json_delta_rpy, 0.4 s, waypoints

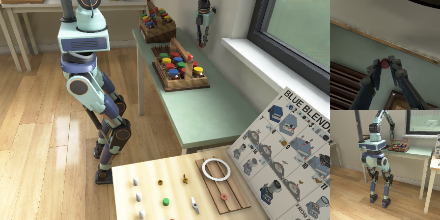R 640 43 885, 13 9 -99, 59 -81 0, 21. Base. Camera 64 -1199 1395, 23 77 -60, 97 -25 4

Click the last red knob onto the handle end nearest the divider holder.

{"arm": {"position": {"x": -80.3, "y": 11.0, "z": 101.7}, "rotation": {"roll": -0.2, "pitch": 0.5, "yaw": 25.8}, "grip": 0.06}, "base": {"forward": 0.0, "left": -0.1, "turn_left": 0.0}}
